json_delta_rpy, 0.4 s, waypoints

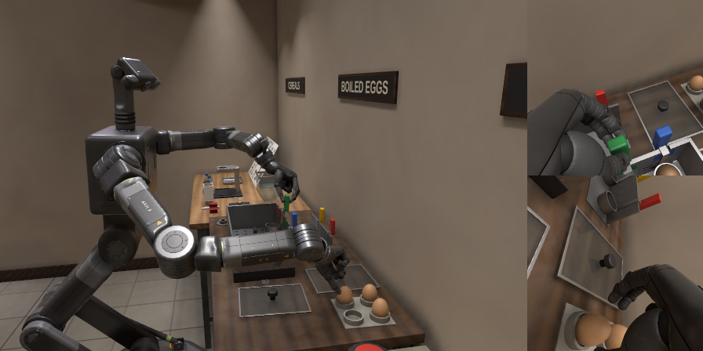R 613 -379 827, 46 -7 -89, 34 93 11, 52, tips 15 13 125, 23 80 125, 6 81 125, -9 40 65, -21 39 59. L 532 -82 981, -7 -47 -88, -100 0 8, 10, tips 15 -35 124, 23 -60 125, 5 -59 125, -10 -43 56, -22 -42 51. Base. Camera 289 -1274 1368, 13 96 -24, 99 -14 -2

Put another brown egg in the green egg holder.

{"right": {"position": {"x": 7.6, "y": -0.4, "z": -15.4}, "thumb": {"thumb_x": -0.4, "thumb_y": -0.2, "thumb_z": 0.0}, "index": {"index_x": 1.0, "index_y": -0.4, "index_z": 0.0}, "middle": {"middle_x": 0.3, "middle_y": 0.8, "middle_z": 0.0}, "ring": {"ring_x": 0.0, "ring_y": 0.1, "ring_z": 0.1}, "little": {"little_x": 0.2, "little_y": -0.1, "little_z": -0.1}}, "left": {"position": {"x": 12.6, "y": -0.4, "z": -12.3}, "rotation": {"roll": 2.8, "pitch": -0.1, "yaw": 0.3}, "grip": 0.00, "thumb": {"thumb_x": -0.4, "thumb_y": -11.9, "thumb_z": -3.9}, "index": {"index_x": 0.0, "index_y": 5.0, "index_z": -1.2}, "middle": {"middle_x": -0.2, "middle_y": 7.4, "middle_z": -3.1}, "ring": {"ring_x": -0.3, "ring_y": 0.5, "ring_z": 0.4}, "little": {"little_x": 0.4, "little_y": 0.0, "little_z": 0.1}}, "base": {"forward": 0.1, "left": 0.8, "turn_left": 0.0}}
